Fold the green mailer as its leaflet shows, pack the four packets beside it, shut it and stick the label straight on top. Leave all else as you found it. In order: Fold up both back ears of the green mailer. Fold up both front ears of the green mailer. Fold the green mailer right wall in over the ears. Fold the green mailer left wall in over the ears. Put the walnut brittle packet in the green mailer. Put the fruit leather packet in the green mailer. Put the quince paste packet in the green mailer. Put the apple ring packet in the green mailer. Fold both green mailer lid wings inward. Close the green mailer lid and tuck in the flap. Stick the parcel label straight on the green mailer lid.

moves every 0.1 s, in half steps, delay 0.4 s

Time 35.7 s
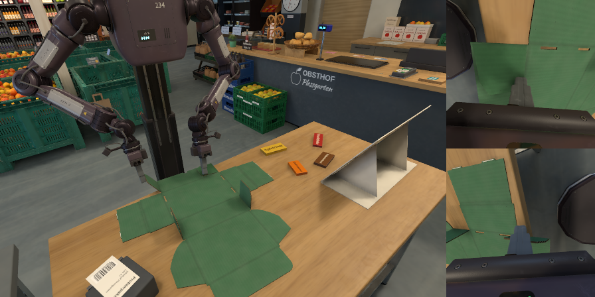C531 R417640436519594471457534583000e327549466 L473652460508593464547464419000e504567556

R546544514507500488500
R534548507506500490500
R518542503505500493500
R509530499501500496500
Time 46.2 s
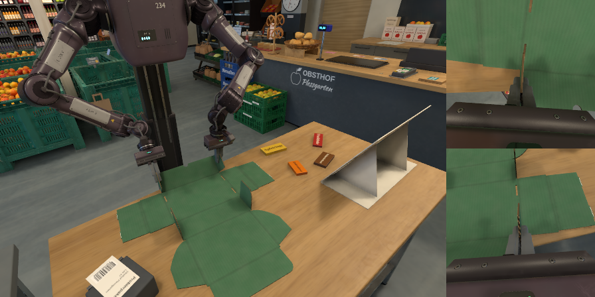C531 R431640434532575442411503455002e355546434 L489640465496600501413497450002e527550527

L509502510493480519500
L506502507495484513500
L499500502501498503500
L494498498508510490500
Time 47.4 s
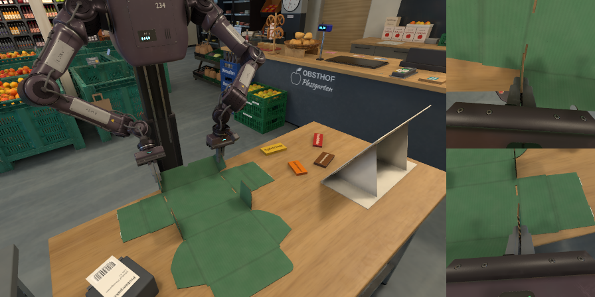C531 R431640434532575442411503455002e355546434 L489640465493600499415493447002e529549531

R502498501503500503500 L502500501507500503540
R503498497509500506500 L503500497513500505540
R505500493513500505500 L502500494516500508540
R505500493516500508500 L503500493514500508540
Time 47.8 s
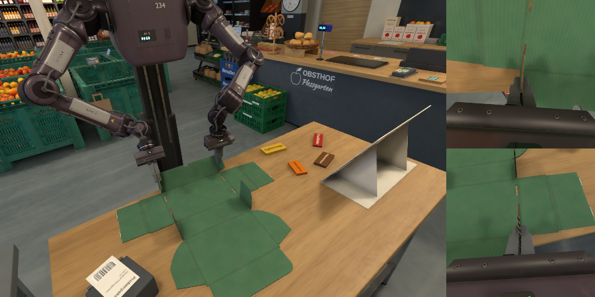C531 R431640434532575442411503455002e355546434 L489640465496600501413497450002e527550526

R507500492520500510500 L507502488503500499540e495492474
R506502490525500514500e467504523 L512506481490500492529
R506502490528498516500 L513508477483500489500
R504504489530500516500 L513508479479502487500
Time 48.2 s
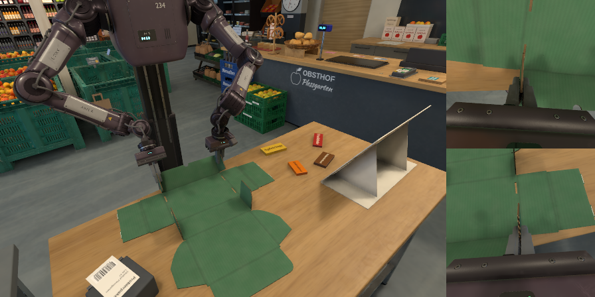C531 R432640433529580448411503455002e351544434 L489640464492599509413497450011e526550522

R504506489532500517500 L513506477477502487500
R504508489531500519500 L514508475479500487500
R506510490531500519500 L515508474479500487500
R507510488532500517500 L512508475477502487500
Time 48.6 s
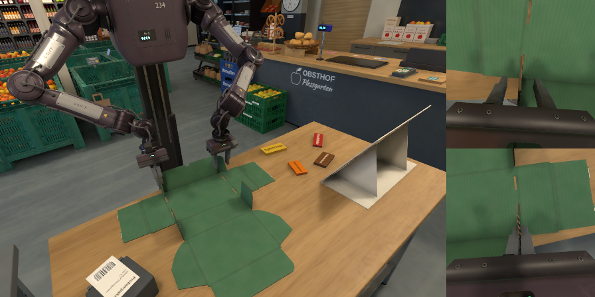C531 R434640430520591463411502455002e346544438 L492642459498600501413498451048e526549521

R506512490530500516500 L513508473477502487500
R507512492528500517500 L516512472479500487500
R506508496519500512500 L518522466483500489500
L521534463488500493500
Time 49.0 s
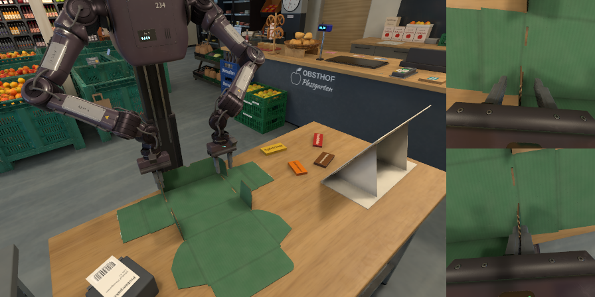C531 R435642426508599486411501455002e353550440 L495644453507599485412499452048e528549525

L516530472
L507520488
L501512496
R499500502500500500500 L501510498498500499500
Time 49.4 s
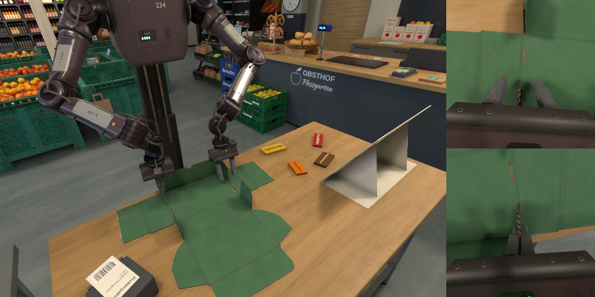C531 R436644424498600503411500455002e366553437 L499649446516595472412500452048e528548525

R501500503 L503510499
R502500501 L502510501
hold
hold
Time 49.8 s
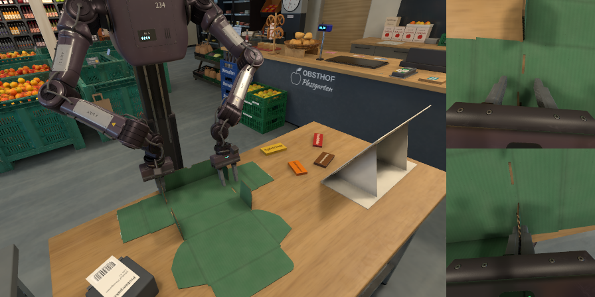C531 R436644425498600504411500455002e367553437 L500652443516594470412500452048e526549522

R502500501496500499528
hold
hold
hold
hold
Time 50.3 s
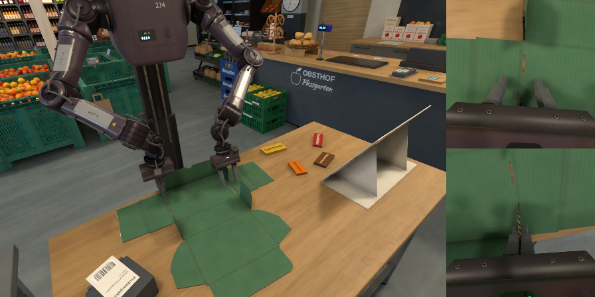C531 R436644425498600505411500455002e367553437 L500653442515594471412500453048e526549522

hold
hold
hold
hold
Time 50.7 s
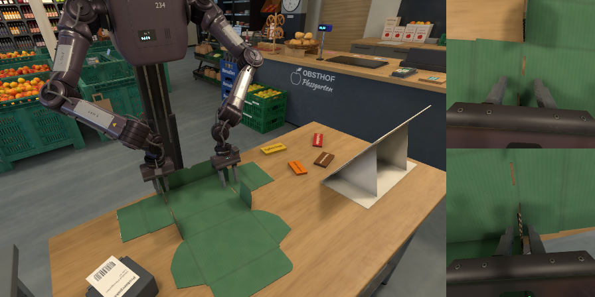C531 R436644425498600504411500455030e367553437 L501653442515594471412500452048e525549522

R501452496500500500506
R505412487e502474473
R519420458501500498500
R532448431503498499500
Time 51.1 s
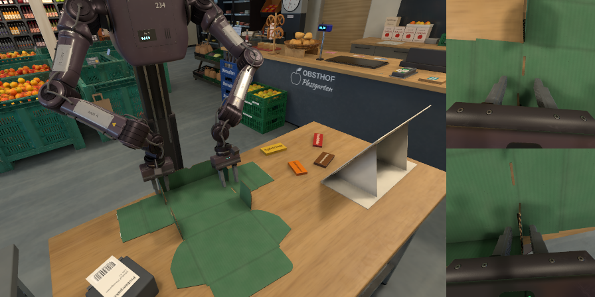C531 R436644425498600503411500455030e367553437 L501653442515594471412500452048e525549522

R542466416504498500500
R545480408503498499500
R547498409501498496500
R546510417501498496500
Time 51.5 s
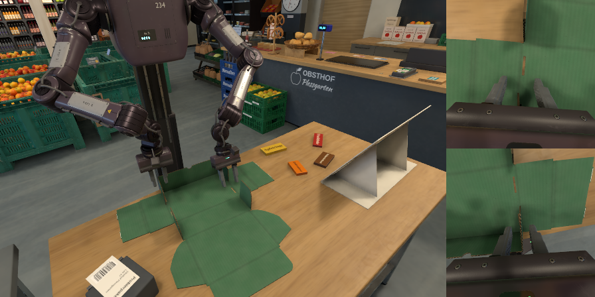C531 R438630418500600503411501455033e367549433 L501653442516594471412500452048e525549522

R538516437501498498500
R530518456
R523520464
R523520464499498497500
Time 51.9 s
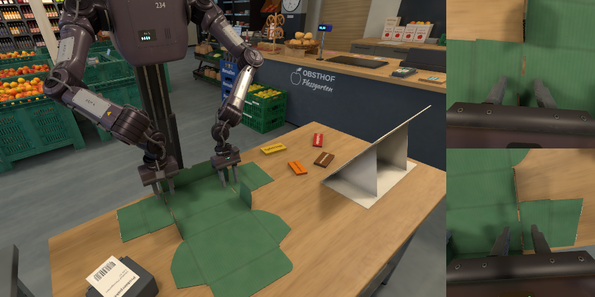C531 R449628398501600506411504454036e382543427 L501653442515594471412500452048e525549522

R517528474e594474524
R510534487e579482529
R504544501498500499500e544498524
R497550512e509516516
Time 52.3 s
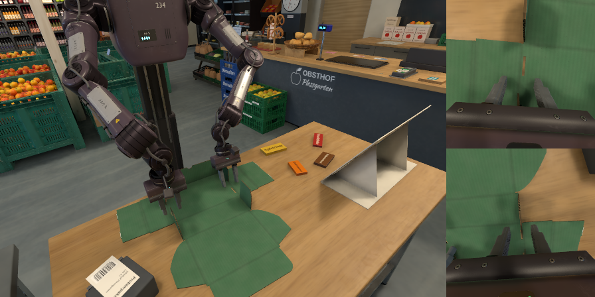C531 R455632387501600507412505453036e398537427 L501653442516594471412500452048e526549522

R493540508499500502500
R491520505
R494502504500502500500
hold
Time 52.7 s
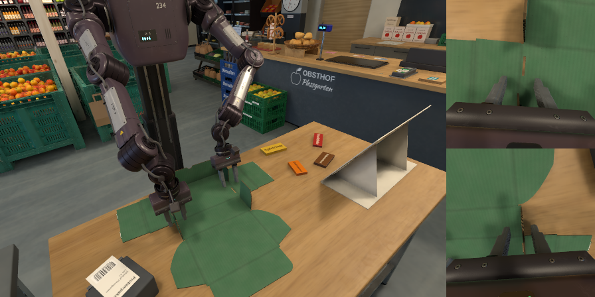C531 R458641384503600507412506452036e414534431 L501653442516594471412500452048e526550522

hold
hold
R498496506499500502464
R497496507497500503500e494510504
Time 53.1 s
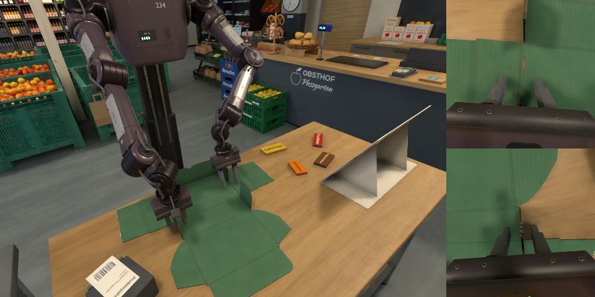C531 R458645384502600507412505453036e413537433 L501653442516594471412500452048e526549522

Re492512503
hold
hold
hold
hold
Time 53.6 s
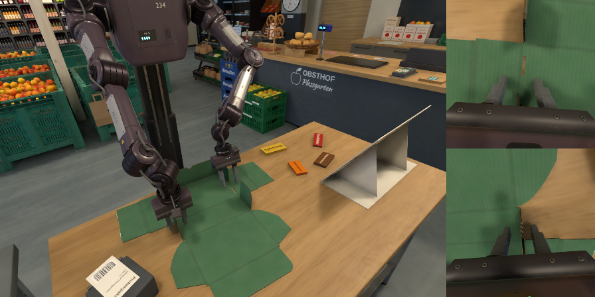C531 R458645384501600506412504453036e413538433 L501653442516594471412500452048e525549522

hold
hold
R495488491492500488500e459524495
R491486496488500480500e411548491
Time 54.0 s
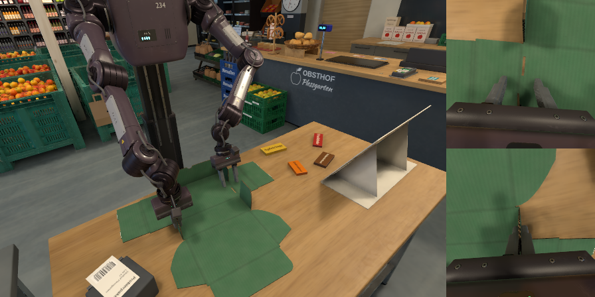C531 R458645384501600506412503453002e412538434 L501653442516594471412500452048e526550522

R483492510489500478500e388552494
R483494517487498473500e380548504
R485492516484496470500
R488490515485494468500
R490490515485494468500
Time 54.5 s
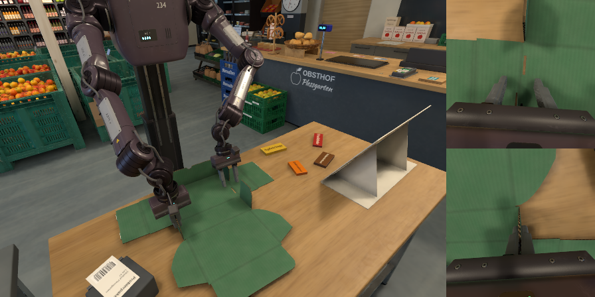C531 R457644384508600502413508452002e402544433 L501653442516594471412500452048e525550522

R492490514483492467500
R492492514482490469500
R489494511482490469500
R489494511482490469500
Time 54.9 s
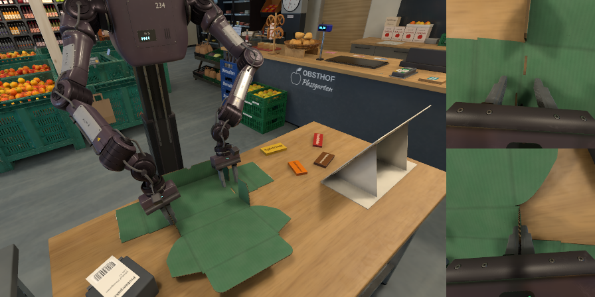C531 R454642386528596492416520449002e376553435 L500653442515594471412500452048e526549522

R489494511482488469500
R491496512481488471500
R491498512481486471500
R491498512479486470500
